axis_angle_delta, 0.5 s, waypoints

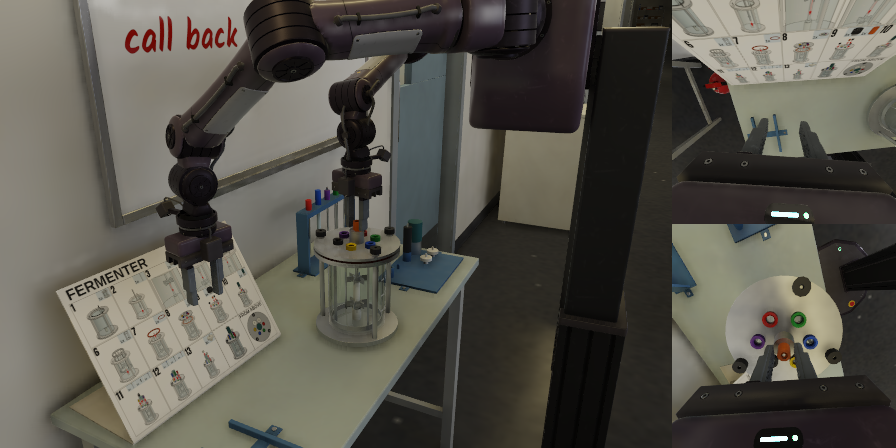R 393 -24 267, 0 0 -100, -95 32 0, 28. L 537 349 239, 0 0 -100, -29 -96 0, 44. Base. Camera -51 1050 691, 39 -85 -34, -91 -41 -2

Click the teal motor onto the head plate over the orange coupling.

right position: 0.0 -5.4 1.8; rotation: 0.63 -0.77 -0.10 0.3; gripper: 6.4
left position: 0.0 0.0 0.0
base: 0.0 0.0 0.0
